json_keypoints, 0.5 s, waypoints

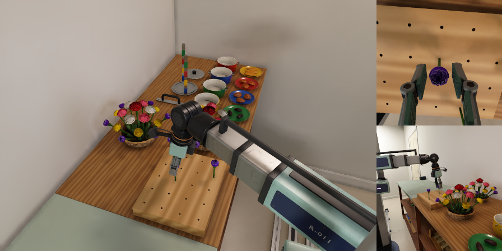R 324 581 75, -2 17 -98, 99 11 0, 37. Camera -258 335 773, 73 25 -64, 33 -94 1
{"arm": {"points": [325.8, 560.0, 193.0, 295.2, 577.4, 74.8, 352.2, 583.7, 74.9]}}

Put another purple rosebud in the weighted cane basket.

{"arm": {"points": [325.9, 560.1, 193.0, 306.8, 578.8, 74.8, 340.9, 582.6, 74.8]}}
